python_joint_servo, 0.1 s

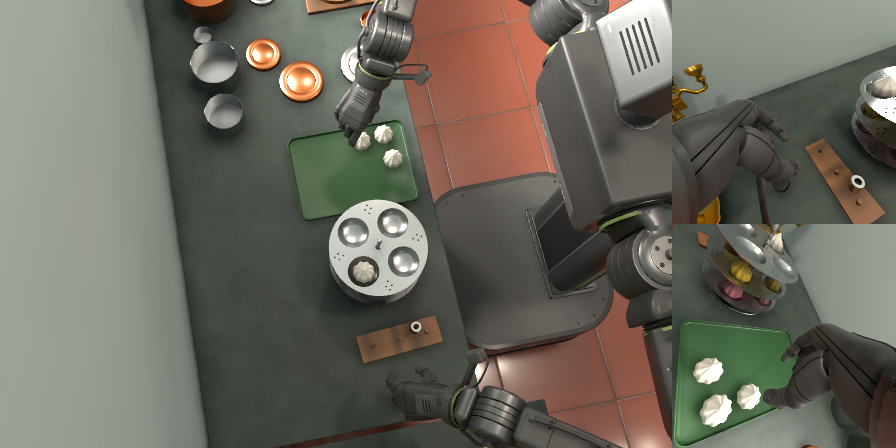R joints 110 68 -124 134 67 -39 28, 408 -168 99, 0 1 -100, 69 73 0, 27, tips 13 12 105, 13 67 106, 5 37 62, -8 33 56, -18 33 50. L joints 99 94 -109 129 79 -38 48, 427 278 132, 0 -47 -88, -100 0 0, 17, tips 13 -19 105, 13 -60 105, 5 -37 62, -8 -34 55, -18 -33 50. Torso joints 671. Base. Camera 561 362 1402, -5 -27 -96, -98 20 0
right.servo_j([1.915, 1.193, -2.172, 2.341, 1.168, -0.677, 0.489])
right.gripper.move(0.027)
right.move_thumb(0.013, 0.012, 0.105)
right.move_index(0.013, 0.067, 0.106)
right.move_middle(0.005, 0.037, 0.062)
right.move_ring(-0.008, 0.033, 0.056)
right.move_little(-0.018, 0.033, 0.050)
left.servo_j([1.724, 1.640, -1.896, 2.258, 1.373, -0.657, 0.833])
left.gripper.move(0.017)
left.move_thumb(0.013, -0.019, 0.105)
left.move_index(0.013, -0.060, 0.105)
left.move_middle(0.005, -0.037, 0.062)
left.move_ring(-0.008, -0.034, 0.055)
left.move_little(-0.018, -0.033, 0.050)
torso.move(0.671)
base.move(0.000, 0.000, 0.000)

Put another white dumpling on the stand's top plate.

right.servo_j([1.831, 1.264, -2.185, 2.301, 1.193, -0.621, 0.297])
right.move_ring(-0.008, 0.034, 0.055)
left.servo_j([1.725, 1.639, -1.895, 2.257, 1.374, -0.659, 0.833])
left.move_thumb(0.013, -0.018, 0.105)
left.move_index(0.012, -0.060, 0.105)
left.move_ring(-0.009, -0.034, 0.055)
